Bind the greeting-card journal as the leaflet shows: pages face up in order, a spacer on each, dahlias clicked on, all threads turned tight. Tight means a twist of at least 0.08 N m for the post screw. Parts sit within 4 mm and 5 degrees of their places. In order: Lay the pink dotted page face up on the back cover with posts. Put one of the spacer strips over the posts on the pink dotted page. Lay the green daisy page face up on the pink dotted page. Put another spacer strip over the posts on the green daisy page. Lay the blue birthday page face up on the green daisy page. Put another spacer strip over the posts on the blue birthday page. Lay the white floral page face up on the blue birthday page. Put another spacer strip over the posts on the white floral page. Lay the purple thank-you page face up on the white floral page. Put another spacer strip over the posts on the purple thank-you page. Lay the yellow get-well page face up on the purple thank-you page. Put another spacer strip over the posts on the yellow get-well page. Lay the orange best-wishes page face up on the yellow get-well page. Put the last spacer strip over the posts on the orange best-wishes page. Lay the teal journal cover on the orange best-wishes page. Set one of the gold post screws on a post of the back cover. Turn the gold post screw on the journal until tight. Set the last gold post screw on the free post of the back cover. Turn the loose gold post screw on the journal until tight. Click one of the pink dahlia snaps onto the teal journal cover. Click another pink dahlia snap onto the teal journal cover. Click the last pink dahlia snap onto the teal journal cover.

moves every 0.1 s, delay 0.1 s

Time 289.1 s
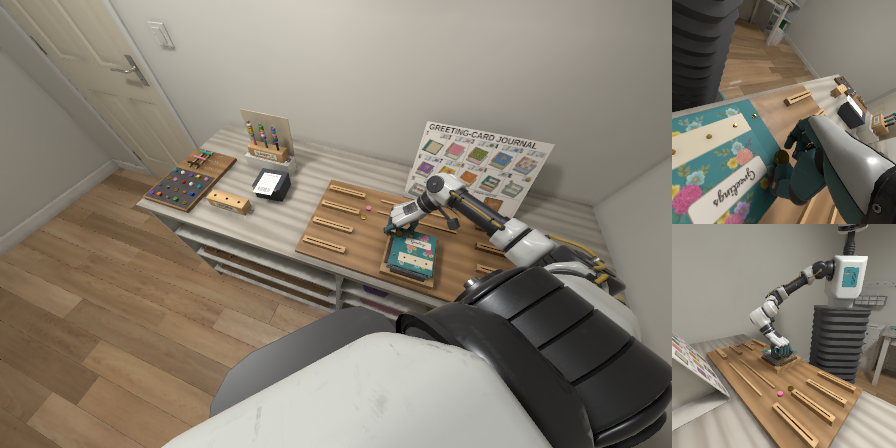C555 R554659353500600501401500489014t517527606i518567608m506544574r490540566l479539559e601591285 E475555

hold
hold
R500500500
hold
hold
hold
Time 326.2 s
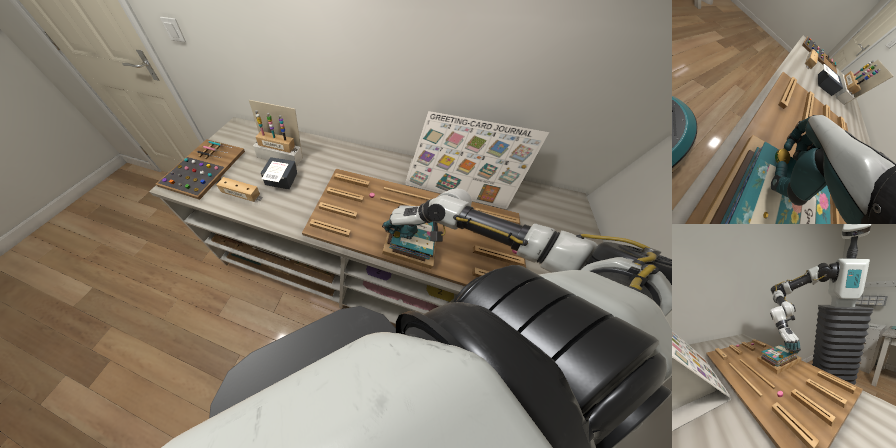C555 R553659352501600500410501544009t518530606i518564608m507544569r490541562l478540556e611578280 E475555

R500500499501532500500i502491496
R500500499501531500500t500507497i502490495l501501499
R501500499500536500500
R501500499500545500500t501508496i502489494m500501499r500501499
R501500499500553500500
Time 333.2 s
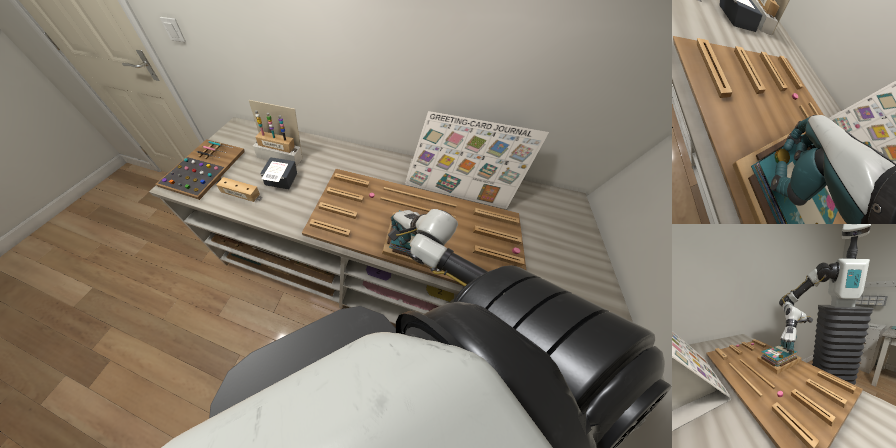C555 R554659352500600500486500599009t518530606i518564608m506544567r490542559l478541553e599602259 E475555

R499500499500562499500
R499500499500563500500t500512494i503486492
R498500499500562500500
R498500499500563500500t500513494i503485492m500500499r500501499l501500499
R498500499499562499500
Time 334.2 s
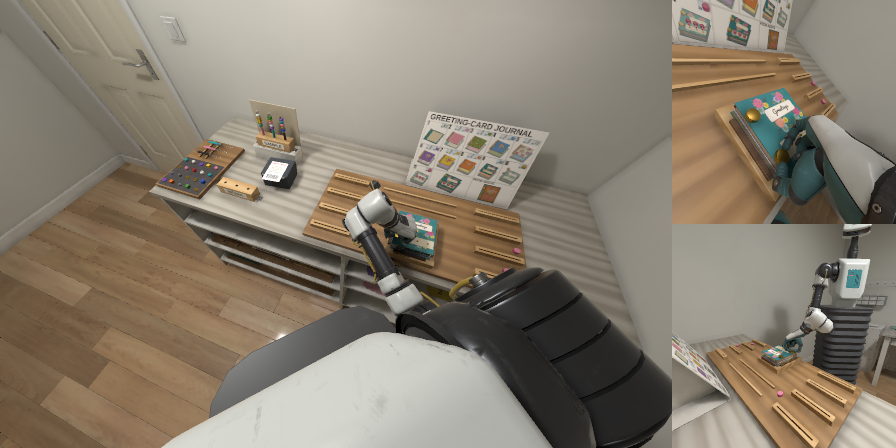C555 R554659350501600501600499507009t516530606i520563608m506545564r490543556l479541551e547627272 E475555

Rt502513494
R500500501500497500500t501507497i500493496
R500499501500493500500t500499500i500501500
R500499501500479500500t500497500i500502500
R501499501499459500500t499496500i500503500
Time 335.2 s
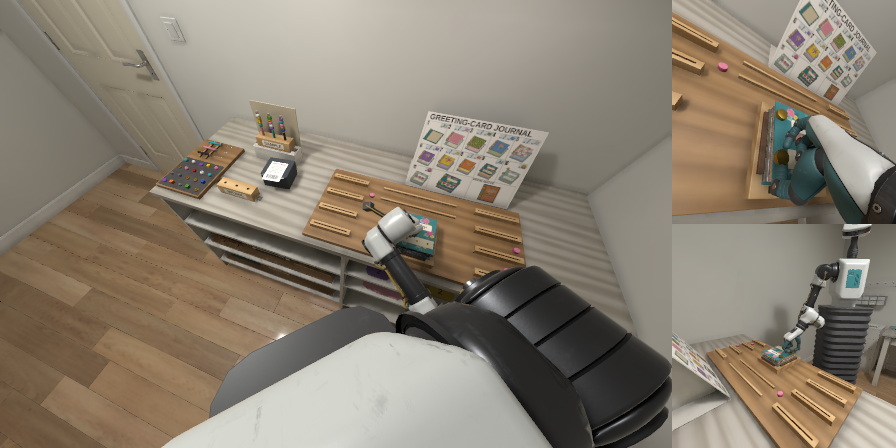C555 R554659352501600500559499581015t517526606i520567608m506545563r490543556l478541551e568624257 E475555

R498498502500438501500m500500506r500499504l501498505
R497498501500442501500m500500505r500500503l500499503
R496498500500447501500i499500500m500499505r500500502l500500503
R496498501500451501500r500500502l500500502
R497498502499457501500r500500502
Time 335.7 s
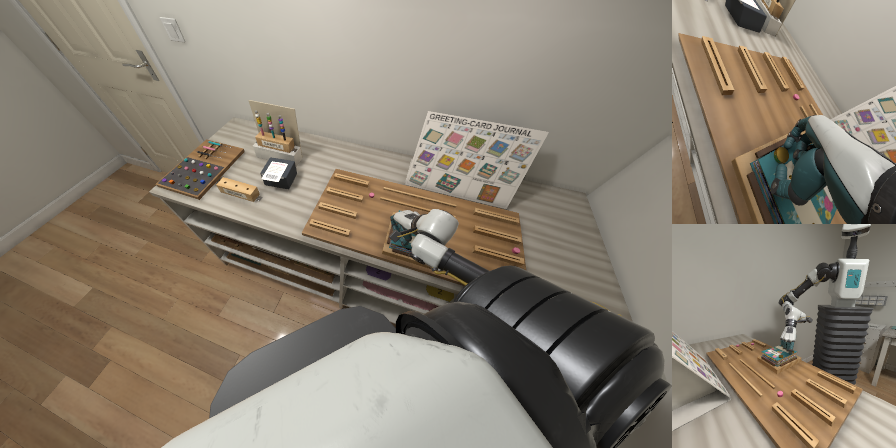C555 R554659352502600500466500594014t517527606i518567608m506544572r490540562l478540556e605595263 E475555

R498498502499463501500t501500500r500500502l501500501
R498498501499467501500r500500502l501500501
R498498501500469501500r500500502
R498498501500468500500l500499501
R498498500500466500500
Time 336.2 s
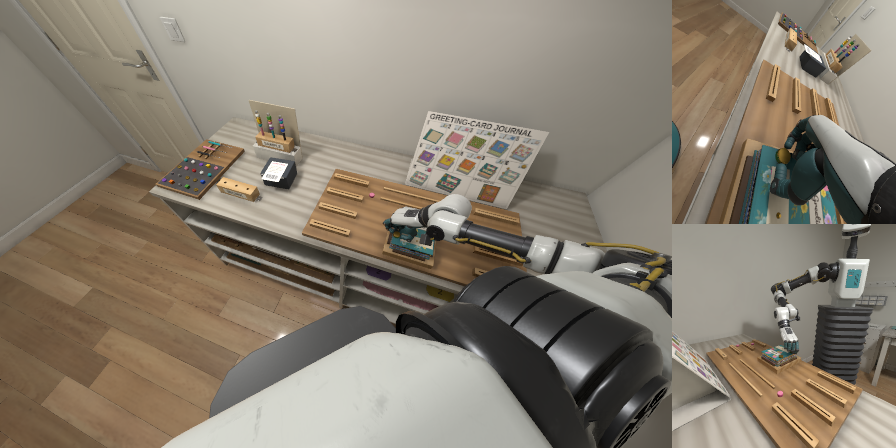C555 R553659352501600500418501557014t518527606i517567608m506544574r490540565l479540559e612577278 E475555

R497498499500464500500
R496498499500463501500
R496498499499459500500
R497498499499453500500
R497498499499449500500
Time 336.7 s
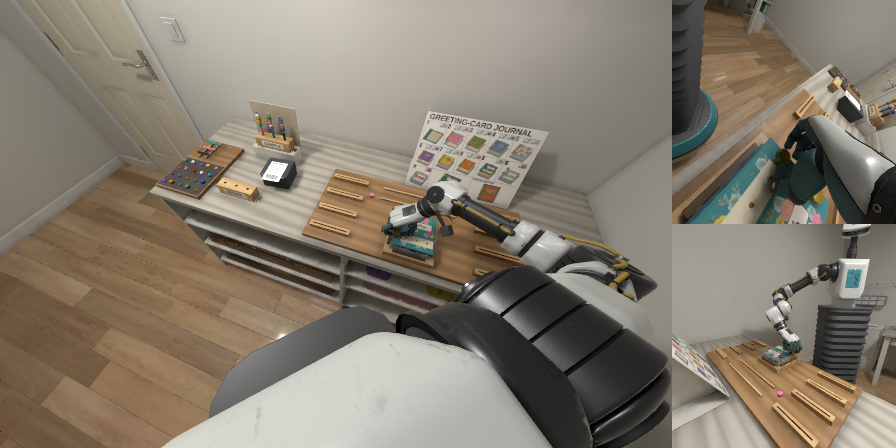C555 R553659352501600501400501501014t518527607i517567608m506544574r490540566l478539559e604589283 E475555

R497499499500446500500
R497499499500451499500
R498498499499468499500
hold
R501499499
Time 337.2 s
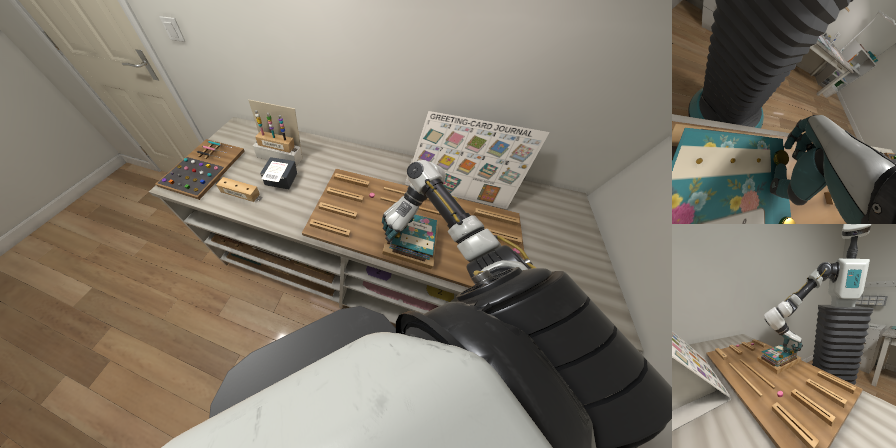C555 R552659352499600500427500432014t518527607i517567608m506544574r490540566l478539559e582605294 E475555

hold
hold
hold
R499499499501508499500t500505500i500494500
R500500500501517499500
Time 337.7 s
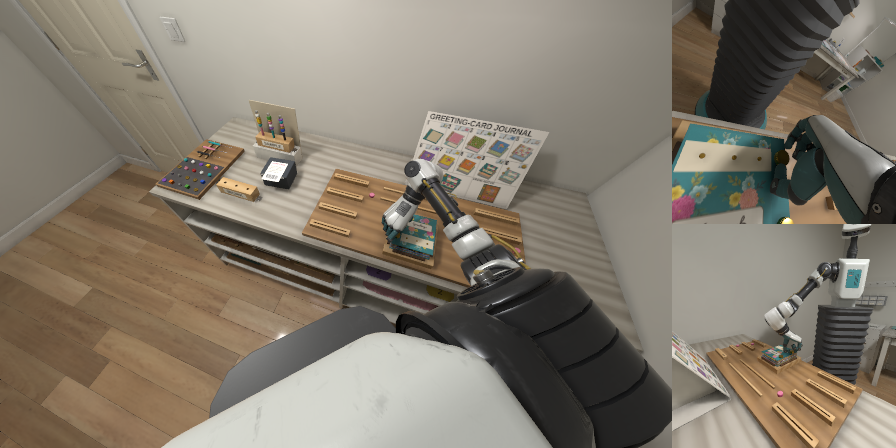C555 R552659352500600500428500430014t518527607i517567608m506544574r490540566l478539559e581606294 E475555

R501500500501533500500t500502500i501494500
R501500500500545501500t500499500i500498499
R501500499500552501500t501505497i502493496m500500499r500500498l501500499
R502500499500552500500t502512495i502488493m500500497r500500497l501500497
R502500499501549500500t503515494i503485492
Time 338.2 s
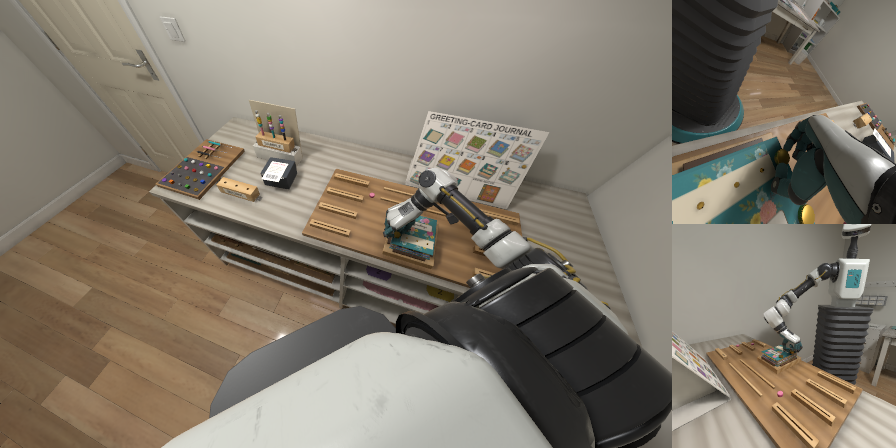C555 R552659352501600500403501477009t517529606i518563608m506544574r490540566l479539559e597596286 E475555

R501500499501543500500m500500497r500500497l501500497
R501500499501537501500t502514494m500500497r500500497
R501500499500534501500m500500497l501501498
R501500498500532500500m500500497r500500497l500500498
R500500498500532500500
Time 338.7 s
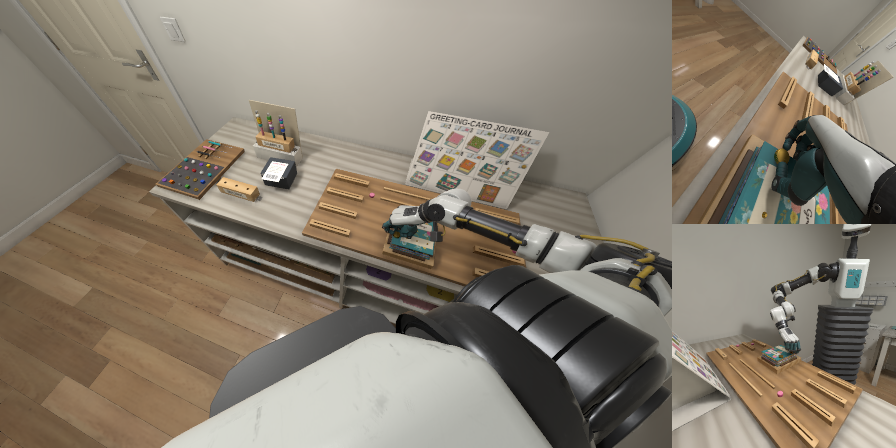C555 R553659352501600500410501544009t517530606i519563608m506544569r490540561l479539555e611579280 E475555

R500500498501532500500i501484491m500500497r500501497l500500498
R500500498501532501500
R500500499501536500500m500500497
R500500498500544500500m500501498r499501499l500501499
R500500498500552500500
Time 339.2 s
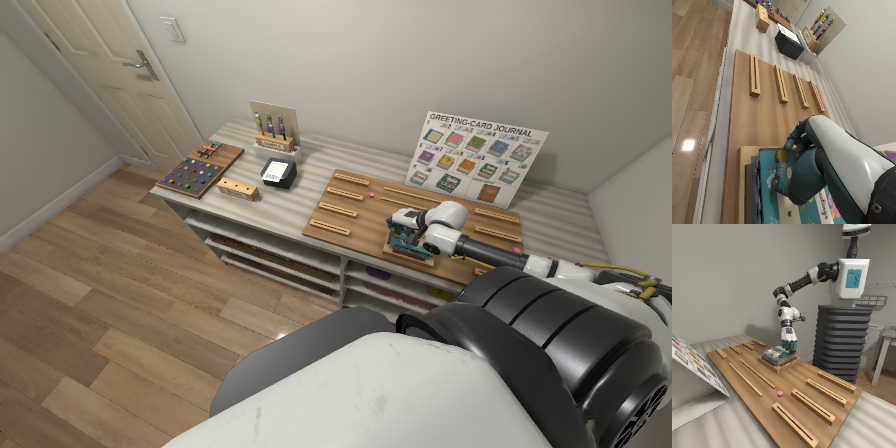C555 R553659352500600500444500583009t518530606i517563608m506544565r490541558l479540552e610586269 E475555

R500500498501556500500
R499500499501559499500m500501499r500501499l500501499
R499500499500561499500
R498500499500563500500
R498500499500563500500
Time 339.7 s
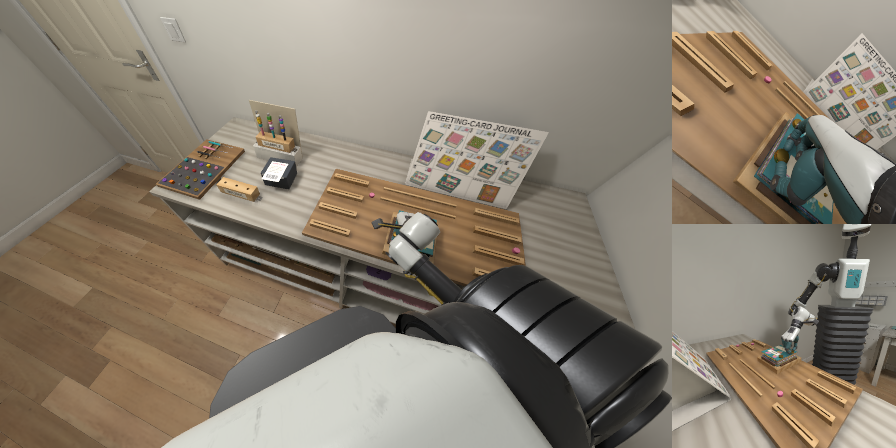C555 R554659352500600501531499595009t519530606i518563608m506545563r490542556l478541551e581618255 E475555

R498500499500563499500
R498500499499563499500
R498500500499560499500
R498500500499541499500
hold
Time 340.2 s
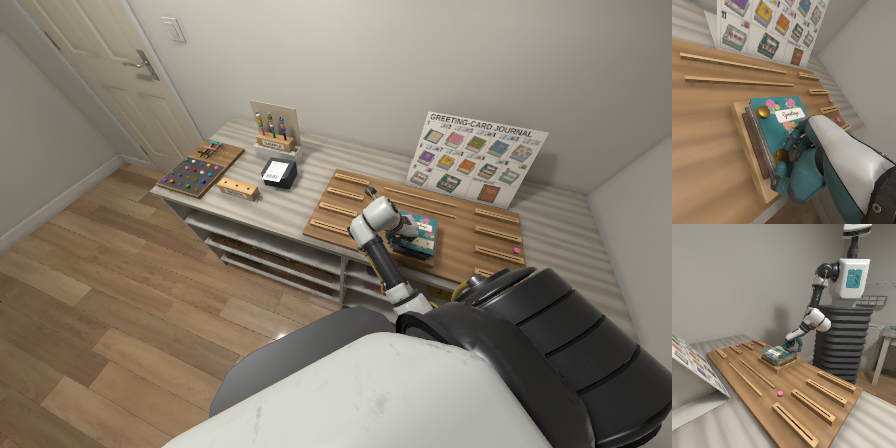C555 R554659351500600501597500524010t518530606i518563608m506545562r490542556l478541551e550628269 E475555

hold
hold
R500500500500500500500
R500500500500498500500t501507497i502492496
R500499500500494500500t499500500i500499500
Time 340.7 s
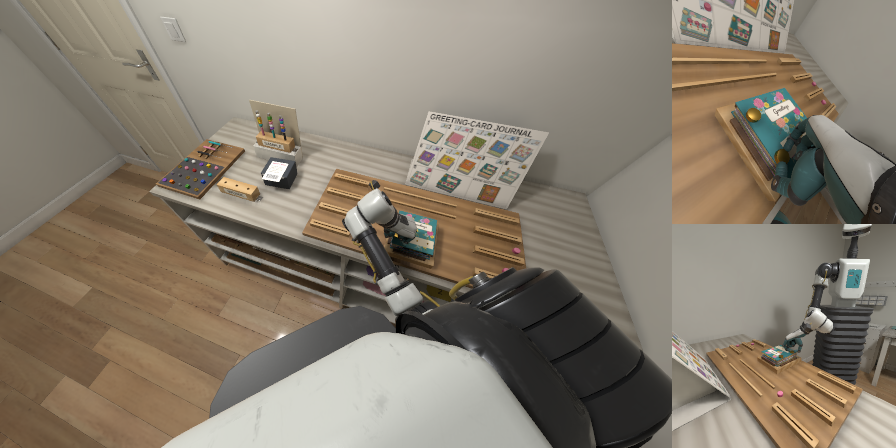C555 R554659351501600500600499508009t518530606i518563608m506545562r490542556l478541551e547627272 E475555

R500499500500481500500t500498500i500502500
R501499501500461500500t499496501i499504500
R501499501500445500500
R501498500500437499500t500498500i500502500
R500498500501435499500
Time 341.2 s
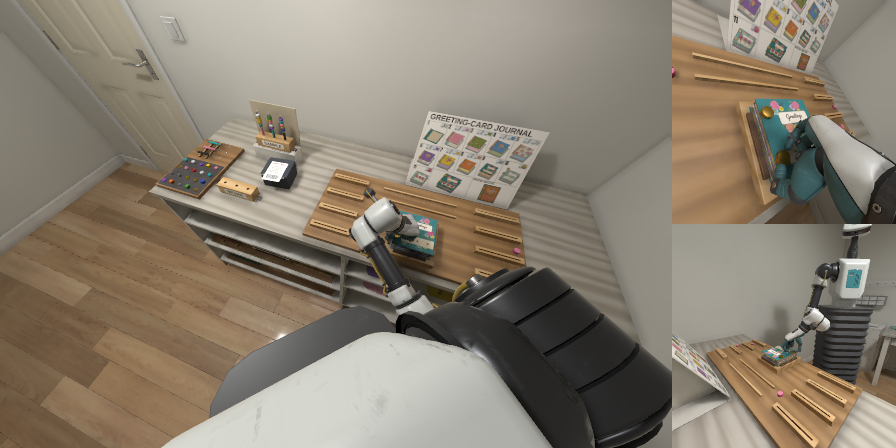C555 R554660351500600500587500549015t517526607i517567609m506545562r490542556l478541551e555628263 E475555

R499498501501436500500t500500499
R498498501500437501500t500501500m500499505r500498503l501498502
R498498501500439501500t500501500i500500499m500498507r500498506l501498505
R497498501500442501500m500498507r500500505l500499504
R497498501500447501500m500500506r500500503l500500503
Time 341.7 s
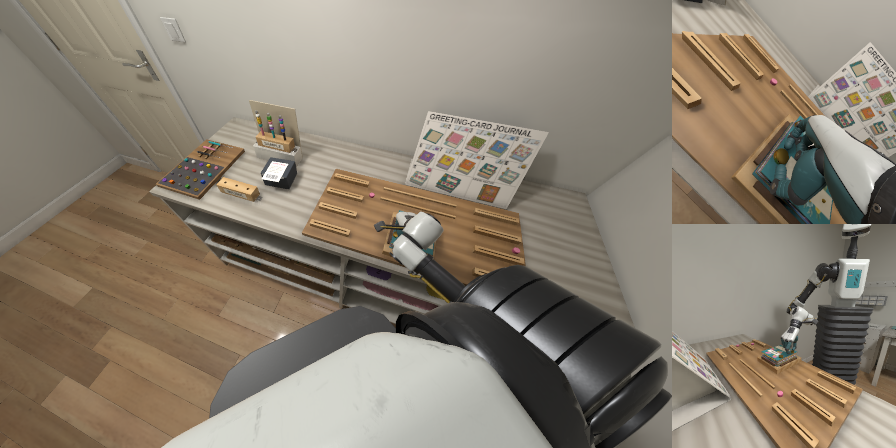C555 R554659352501600500502500600014t517526607i517567608m506544567r490540559l479540553e592609257 E475555

R497498501500450501500m500500505r500500502l500500502
R497498502500456501500r500500502
R498498502500461500500r500500502l500500502
R498498502500466500500r500500502
R499498501500468500500r500500502l500500502
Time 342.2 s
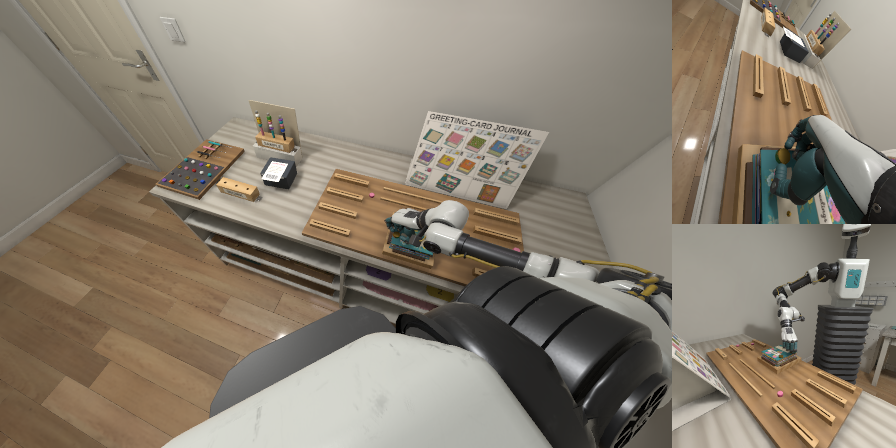C555 R553660352501600501431500573013t517527607i517567608m506543574r490541564l478539557e611581273 E475555

R498498501499468500500r500500502
R497498500499466500500l501500501
R496498499499464500500
R496498499500463501500
R497498499500459501500
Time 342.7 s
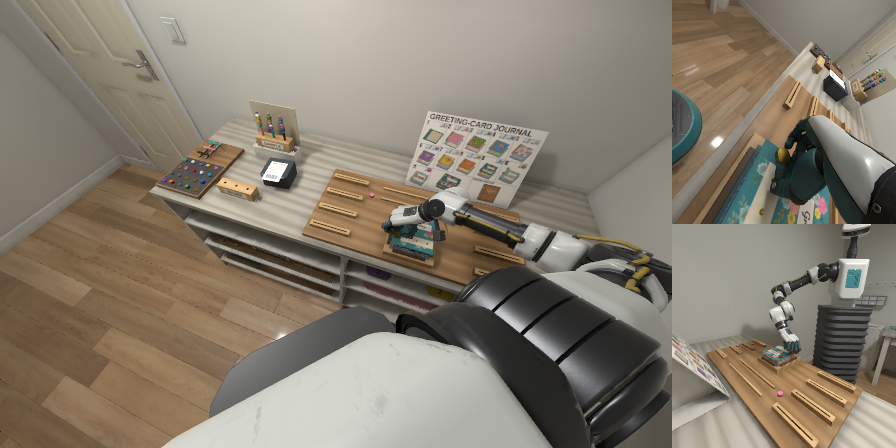C555 R553660352501600500403501526013t517527607i517567608m506543574r490540566l479539559e608582281 E475555

R497498499499454500500
R497498499499449499500
R497499499500445499500
R497499499499450499500
R498498499499469499500
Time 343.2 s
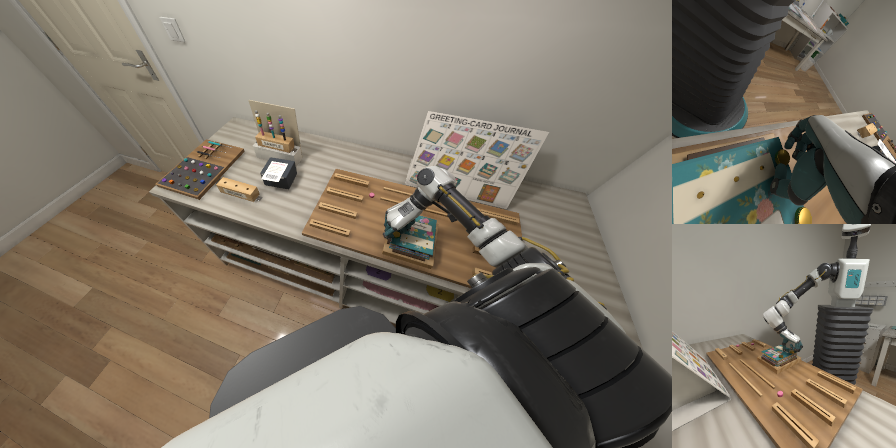C555 R552659352500600501412501452013t517527607i517567608m506543574r490540566l479539559e590601290 E475555

hold
hold
hold
hold
R499499499
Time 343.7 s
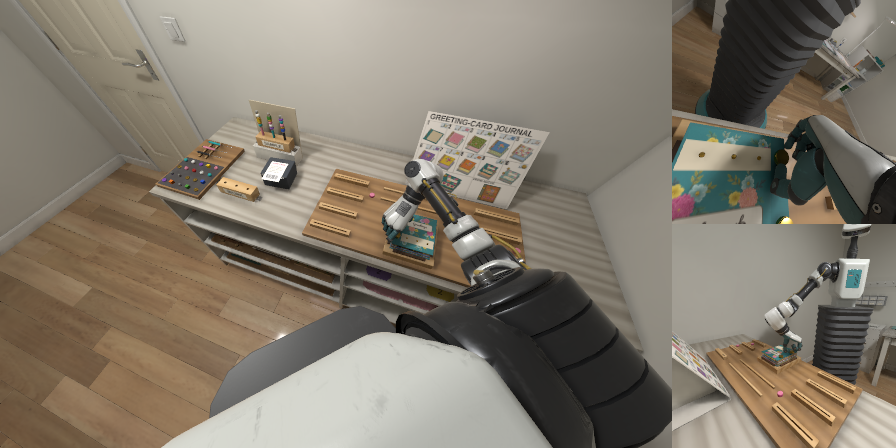C555 R552659352500600500429500430013t517527607i517567608m506543574r490540566l479539559e581606294 E475555

hold
R499500498
hold
hold
hold
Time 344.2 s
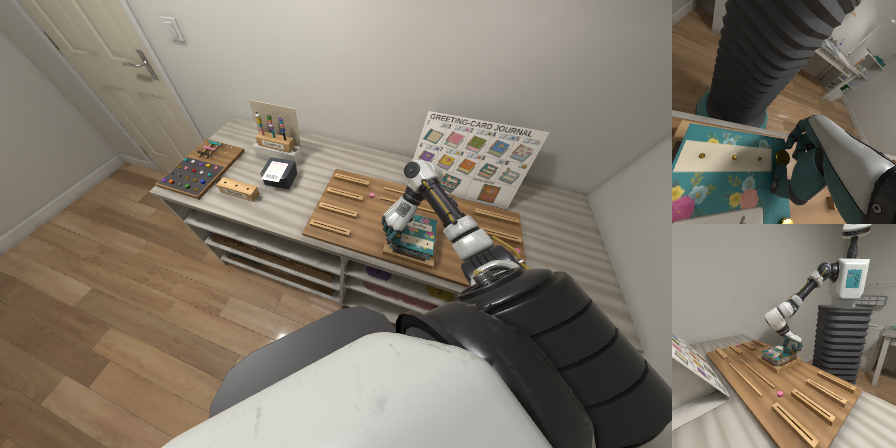C555 R552660351501600500428501430013t517527607i517567608m506543574r490540566l479539559e581606294 E475555

R499499500500501500500t500501500i500499500
R499499500500508500500t500505500i500495500
R499499500500517500500
R501499500500532500500t500499500i501495500
R501499500500544500500t500499499i500499499
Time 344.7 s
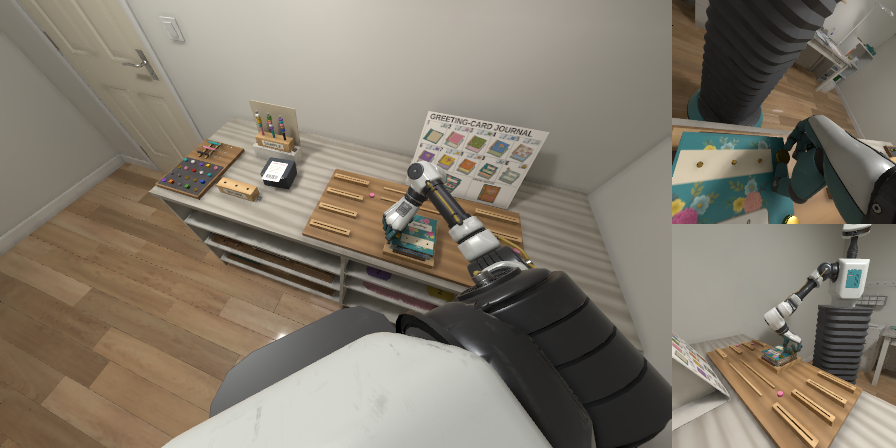C555 R552660352501600500419501441010t517529607i518564608m506543574r490540566l479539559e584605293 E475555

R501499499500551500500t501506497i501494497m500500499r500500498l500500499
R501499500501552500500t502513495i502489494m500500497r500500497l500500497
R501499500501549501500t502515494i503486493
R501499500501543501500m500500497r500500497l501500497
R501499500501538500500t502515493i503485492m500500497r500500497
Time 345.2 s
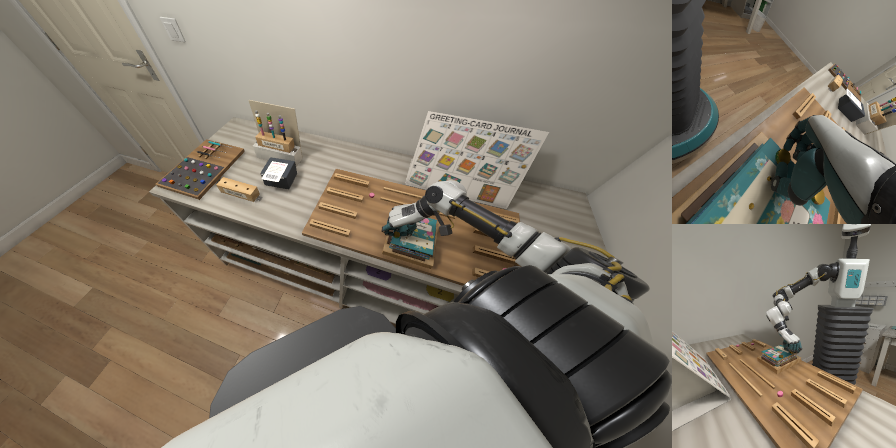C555 R553660352501600500401501516009t517530606i519564608m506543571r490540563l479539557e604588282 E475555

R501500499501534500500i502484492m500500497l501501498
R500500499501533500500m500500497r500500497l500500498
R500500498500532501500m500500497l500500498
R500499498500533501500
R500499499500532500500m500500497r500501497l500501498
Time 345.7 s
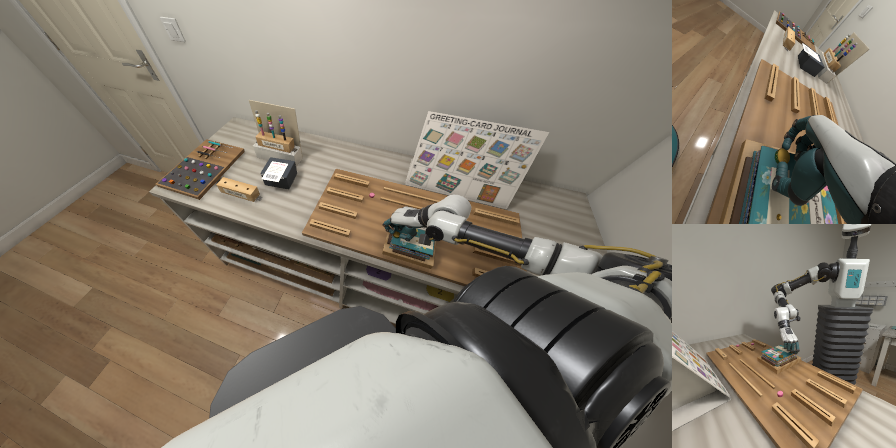C555 R553660352500600500425500566008t517530606i521563608m506544566r490540559l479540553e611579276 E475555

R499500499500537499500
R499500498500544499500
R499500498501552500500t503515493m500501499r499501499l500501499
R500500498501557500500
R499500499500560499500
